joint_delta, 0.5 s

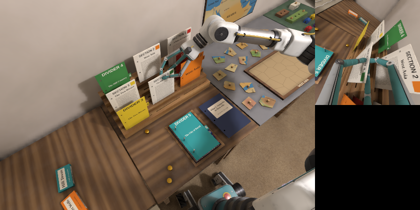R joints 84 38 -74 101 105 -54 53, 639 77 996, 8 77 -63, 99 1 13, 0, tips 0 -9 198, 3 3 199, -4 3 199. Torso joints 302. Base. Camera 125 276 1607, 52 -15 -84, -41 -91 -9

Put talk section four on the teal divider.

R549551528579529471563541t500524489i467480480m531482481 T501 B500500500
